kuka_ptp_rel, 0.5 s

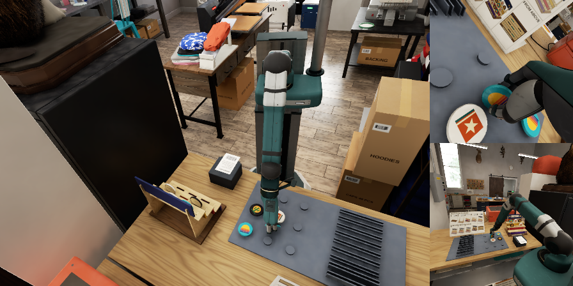R joints -1 58 91 -2 0, 682 23 915, -6 0 -100, 100 1 -6, 11, tips 15 34 124, 24 59 126, 7 60 125. Torso joints 782. Base. Camera 1194 41 1845, -69 -26 -68, -23 96 -13

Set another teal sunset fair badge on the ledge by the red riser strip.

PTP_REL {A1 -0.19, A2 -3.57, A3 1.70, A4 1.78, A5 -0.25}
GRIP(10.7)
SET_index({index_x -1.0, index_y 0.6, index_z 0.0})
